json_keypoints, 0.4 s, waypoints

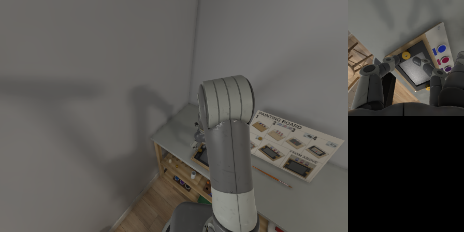R 518 42 78, 1 -2 -100, 42 -91 2, 34, tips 0 -29 176, 30 125 157, 0 28 178, -30 124 157. Base. Camera 22 167 808, 73 9 -68, 12 -99 0
{"arm": {"points": [516.7, 44.0, 197.9, 507.0, 66.1, 77.3, 529.6, 17.5, 78.5], "thumb": [0.0, -29.3, 175.7], "index": [30.3, 124.9, 156.7], "middle": [0.0, 27.6, 177.6], "ring": [-30.3, 124.5, 156.8]}, "base": [0.0, 0.0, 0.000]}

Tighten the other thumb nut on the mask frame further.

{"arm": {"points": [517.2, 42.8, 193.2, 508.2, 63.6, 72.7, 529.0, 17.2, 73.8], "thumb": [0.0, -27.3, 175.7], "index": [30.3, 124.4, 157.7], "middle": [0.0, 24.6, 177.6], "ring": [-30.3, 124.0, 157.4]}}
